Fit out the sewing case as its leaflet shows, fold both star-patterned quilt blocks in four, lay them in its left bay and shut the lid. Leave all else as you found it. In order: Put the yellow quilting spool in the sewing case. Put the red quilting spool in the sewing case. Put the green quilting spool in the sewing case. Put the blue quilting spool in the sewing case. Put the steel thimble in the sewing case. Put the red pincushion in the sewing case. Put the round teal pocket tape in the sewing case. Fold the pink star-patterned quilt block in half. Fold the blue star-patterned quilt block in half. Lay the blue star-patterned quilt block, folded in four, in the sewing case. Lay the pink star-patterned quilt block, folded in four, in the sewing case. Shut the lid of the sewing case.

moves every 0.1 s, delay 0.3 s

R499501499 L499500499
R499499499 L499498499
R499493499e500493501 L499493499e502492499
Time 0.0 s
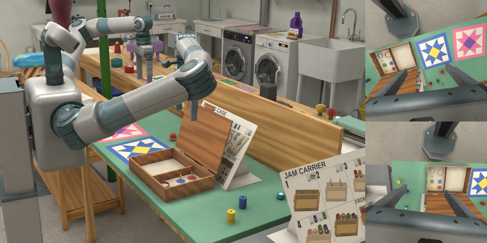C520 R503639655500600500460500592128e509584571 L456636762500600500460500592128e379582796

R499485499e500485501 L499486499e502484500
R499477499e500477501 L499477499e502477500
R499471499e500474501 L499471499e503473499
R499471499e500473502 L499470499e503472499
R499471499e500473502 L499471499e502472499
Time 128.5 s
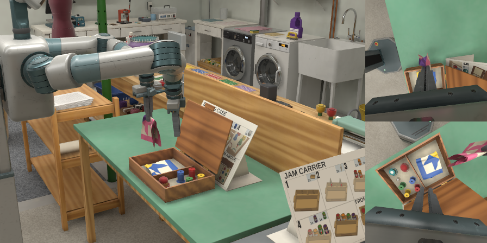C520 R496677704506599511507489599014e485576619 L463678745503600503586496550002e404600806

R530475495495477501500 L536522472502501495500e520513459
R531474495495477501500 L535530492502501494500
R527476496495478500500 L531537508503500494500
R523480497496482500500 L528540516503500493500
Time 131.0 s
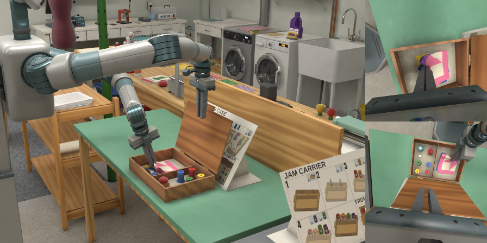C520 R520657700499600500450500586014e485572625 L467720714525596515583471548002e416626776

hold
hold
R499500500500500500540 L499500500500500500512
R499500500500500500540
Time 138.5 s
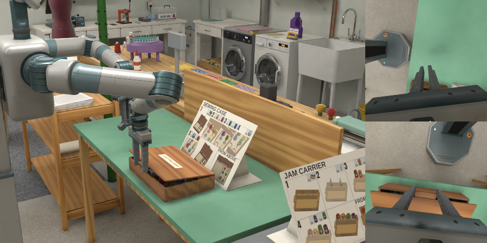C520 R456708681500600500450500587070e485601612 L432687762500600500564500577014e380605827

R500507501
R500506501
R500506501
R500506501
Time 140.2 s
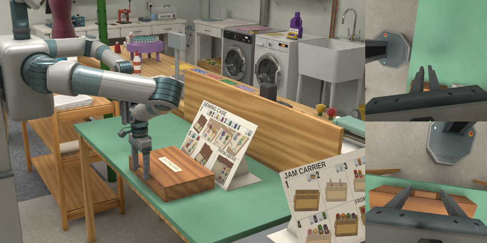C520 R456715681499600500450500587095e485607613 L432687762500600500564500577014e380605827

R496469498
R495461497
R494455497e499469492 Le500501500
R494456497e498470494
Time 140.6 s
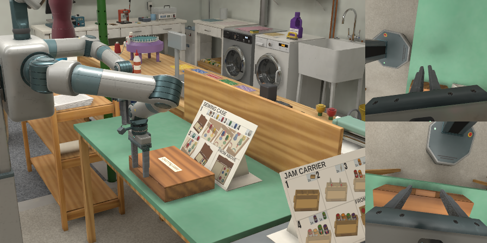C520 R456710681499600500450500587095e485605612 L432687762500600500564500577014e380605827

R495463497e498474494 Le502497499
R496476498e498484497
Re499491500
R498497499
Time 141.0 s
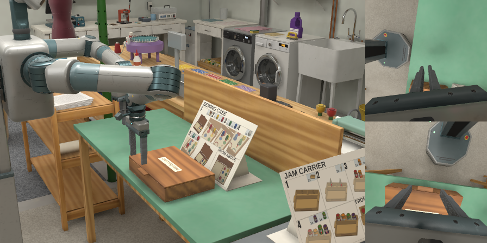C520 R454693680500600500450500587095e484593608 L432687762500600500564500577014e380605827

hold
hold
hold
R499501500
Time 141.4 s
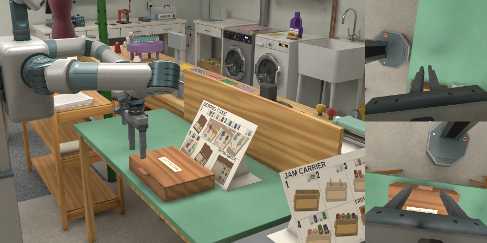C520 R454690680499600500450500587095e484591608 L432687762500600500564500577014e380605827

hold
R500502500
hold
hold
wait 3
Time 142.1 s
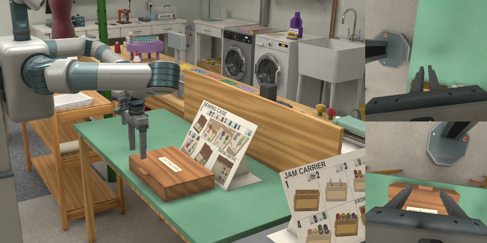C520 R454690680499600500450500587095e484591608 L432687762500600500564500577014e380605827

hold
hold
hold
hold
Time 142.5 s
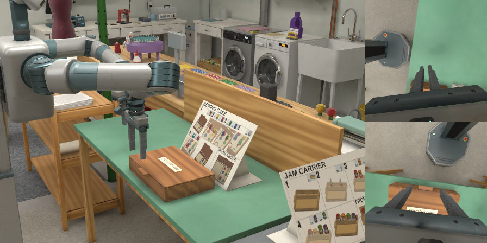C520 R454690680499600500450500587095e484591608 L432687762500600500564500577014e380605827

hold
hold
hold
hold
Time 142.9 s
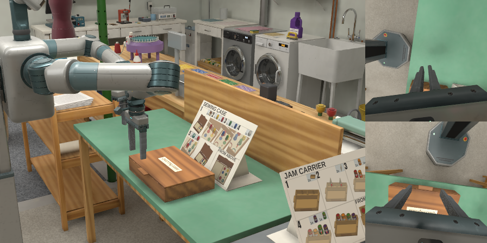C520 R454690680499600500450500587095e484591608 L432687762500600500564500577014e380605827

done
